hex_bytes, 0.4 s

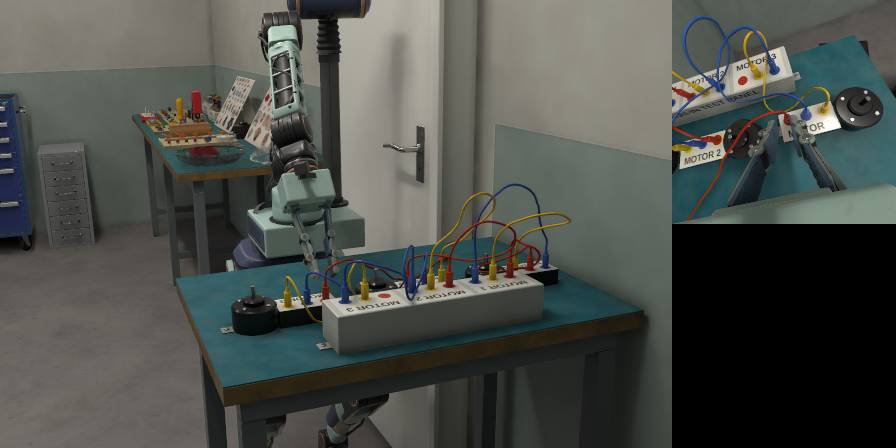R -33 423 1266, 21 81 -55, -95 2 -32, 22. Base. Camera 1333, -1 26 97, 100 2 0

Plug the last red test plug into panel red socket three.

7AC58D57483F52B9FCD6D800800800
